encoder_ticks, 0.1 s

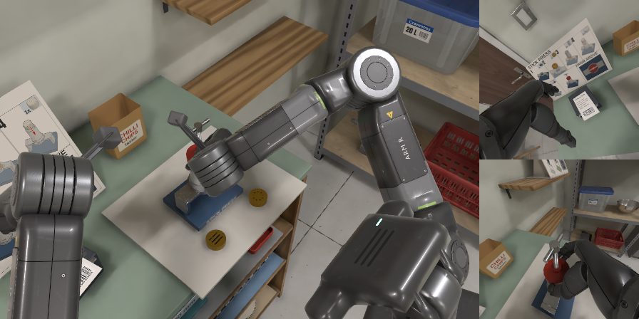R joints 147 31 -120 109 -98 104 -6, 555 -242 170, 59 -8 -80, -14 -99 -1, 57, tips 13 11 124, 25 83 126, 6 83 126, -10 43 56, -22 42 51. L joints 132 21 -76 72 79 -98 50, 601 92 299, 0 0 -100, -100 0 0, 96, tips 15 12 123, 21 -106 124, 4 -106 125, -13 -107 122, -28 -104 102. Torso joints 142. Base. Camera 199 253 858, 31 -58 -76, -87 -49 2
3720,2405,683,3286,934,3234,1976,57,13,11,124,25,83,126,6,83,126,-10,43,56,-22,42,51,3545,2288,1181,2871,2947,936,2612,96,15,12,123,21,-106,124,4,-106,125,-13,-107,122,-28,-104,102,142,0,0,2048

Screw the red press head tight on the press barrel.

3736,2407,694,3292,953,3251,1976,64,14,5,124,25,88,126,6,89,126,-10,42,58,-21,41,51,3545,2288,1181,2872,2947,936,2612,96,15,12,123,21,-106,124,4,-106,125,-13,-107,122,-28,-104,102,142,0,0,2048
